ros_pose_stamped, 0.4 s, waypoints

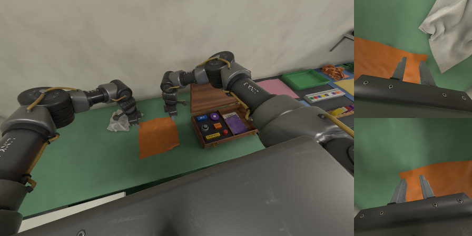R 568 -123 53, 1 0 -100, -100 2 -1, 32. L 575 106 53, 0 0 -100, 100 -2 0, 32. Base. Camera 118 -22 708, 54 -17 -83, -29 -96 0
right_pose: {position: {x: 0.5683, y: -0.1232, z: 0.0533}, orientation: {x: -0.700, y: 0.715, z: -0.003, w: 0.002}}
right_gripper: {position: 0.0321}
left_pose: {position: {x: 0.5751, y: 0.1058, z: 0.0534}, orientation: {x: -0.713, y: -0.701, z: -0.002, w: 0.000}}
left_gripper: {position: 0.0320}
base: {forward: 0.0000, left: 0.0000, turn_left: 0.000}

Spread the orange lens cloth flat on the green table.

right_pose: {position: {x: 0.4150, y: -0.1090, z: 0.0582}, orientation: {x: -0.679, y: 0.734, z: -0.003, w: -0.002}}
left_pose: {position: {x: 0.4188, y: 0.1165, z: 0.0585}, orientation: {x: -0.727, y: -0.687, z: -0.004, w: -0.001}}
